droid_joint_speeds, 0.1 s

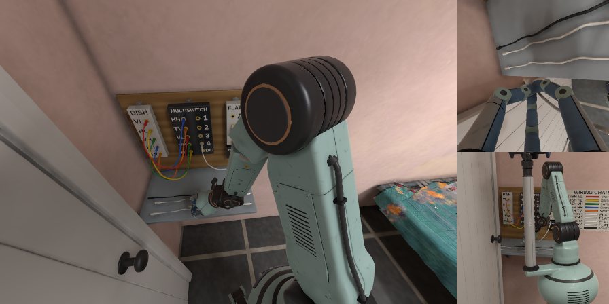R joints -10 19 142 129 31 34, 383 175 930, 42 49 -77, -74 -31 -60, 0, tips 0 -3 143, 9 2 146, -9 2 146. Torso joints 288. Base. Head -25 43. Camera 47 176 1544, 66 -31 -69, -42 -91 0

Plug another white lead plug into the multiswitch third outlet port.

[-0.16, -0.76, 0.00, -0.75, -0.62, 1.62, 0.72, 0.000, 0.000, 0.000, 0.000, 0.000, 0.000, 0.000, 0.000, 0.000, 0.000, 0.000, 0.000, 0.00, 0.00, 0.00]
